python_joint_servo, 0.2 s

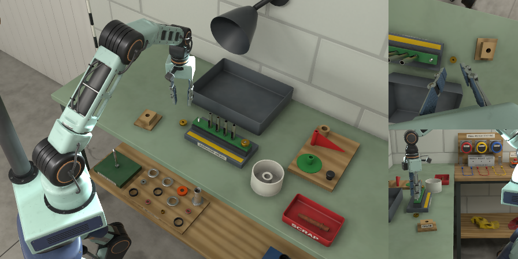R joints -18 41 19 85 -15 56 -14, 517 286 934, 1 0 -100, -81 58 -1, 44. Torso joints 353. Base. Camera 45 -849 2025, 29 64 -71, 91 -42 -1
arm.servo_j([-0.316, 0.710, 0.326, 1.488, -0.263, 0.980, -0.238])
arm.gripper.move(0.044)
torso.move(0.353)
base.move(0.000, 0.000, 0.000)

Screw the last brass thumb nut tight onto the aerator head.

arm.servo_j([-0.257, 0.789, 0.411, 1.510, -0.367, 0.913, -0.621])
